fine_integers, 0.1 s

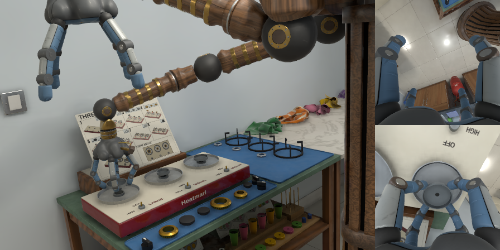R 774 180 123, 0 0 -100, 78 63 0, 73, tips 0 -47 178, 46 0 178, 0 45 178, -46 1 178. L 359 626 580, 0 0 -100, 0 -100 0, 195, tips 0 110 179, 110 0 179, 0 -110 179, -110 0 179. Base. Camera -171 1145 661, 51 -82 -25, -86 -51 -10
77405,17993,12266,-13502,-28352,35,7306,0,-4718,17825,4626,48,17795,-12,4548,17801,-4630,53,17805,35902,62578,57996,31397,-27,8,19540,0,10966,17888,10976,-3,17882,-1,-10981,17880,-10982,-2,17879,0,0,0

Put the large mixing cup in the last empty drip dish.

77222,17733,12327,-13497,-28356,45,5825,0,-3668,17486,3038,106,17220,-4,3036,17277,-3042,123,17230,35900,62601,57985,31411,-27,9,19540,0,10966,17888,10976,-3,17882,-1,-10981,17880,-10982,-2,17879,3,9,2
